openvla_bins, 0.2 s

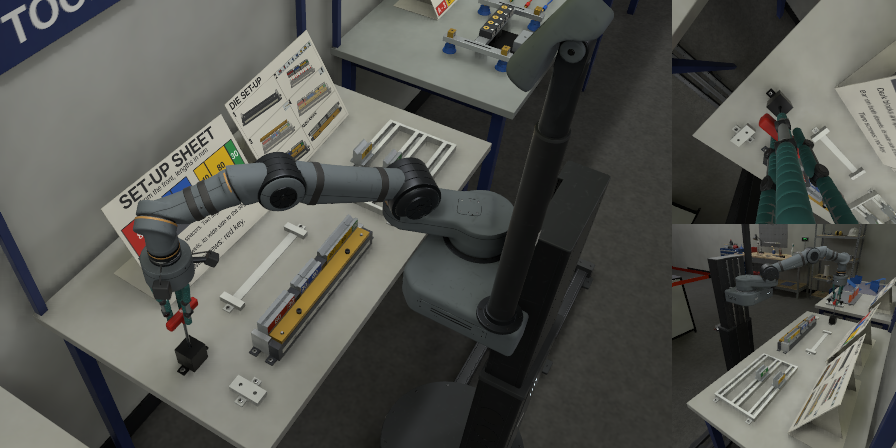R -336 195 1548, -1 69 73, -85 -39 35, 27. Base. Camera 2295, 0 -68 -73

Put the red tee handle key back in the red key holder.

128 132 132 128 128 128 34 128 128 128
